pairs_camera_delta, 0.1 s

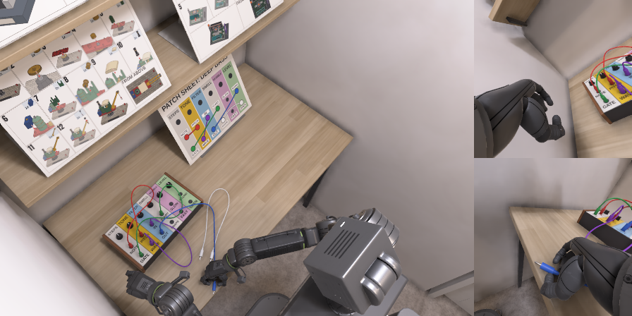R -82 450 1339, -7 80 59, -100 -7 -2, 13, tips 15 21 90, 14 57 92, 6 36 63, -9 34 55, -18 33 50. L -295 371 1135, -36 34 87, 82 55 12, 12, tips 14 -22 90, 14 -57 92, 5 -37 62, -8 -34 55, -18 -33 50. Base. Camera 2187, 6 -51 -86

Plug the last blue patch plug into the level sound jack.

R: position x=+0 y=+3 z=+4 rotation rx=+0.1 ry=+0.0 rz=+0.1 grip=+1 index index_x=+0 index_y=+1 index_z=+0 middle middle_x=+0 middle_y=+0 middle_z=+0 ring ring_x=+0 ring_y=+0 ring_z=-1 little little_x=+1 little_y=+0 little_z=-1 | L: position x=+0 y=+0 z=+0 thumb thumb_x=-1 thumb_y=+0 thumb_z=+0 index index_x=+0 index_y=+0 index_z=+0 middle middle_x=+0 middle_y=+0 middle_z=+0 ring ring_x=+0 ring_y=+0 ring_z=+0 little little_x=+0 little_y=+0 little_z=+0 | base forward=+0 left=+0 turn_left=+0.0
